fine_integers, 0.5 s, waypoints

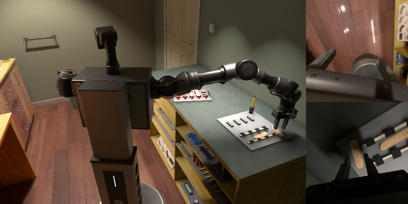R 160 -889 898, 0 1 -100, -18 98 1, 36. L 550 313 734, 0 0 -100, 0 -100 0, 110. Camera -863 -307 1650, 85 11 -51, 11 -99 -4
16012,-88870,89769,2766,-31286,-84,3641,55026,31293,73405,-31416,-3,17,11000

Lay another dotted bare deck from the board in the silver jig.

16164,-88838,86985,2865,-31266,-51,3642,55027,31295,73401,-31419,-4,16,11000
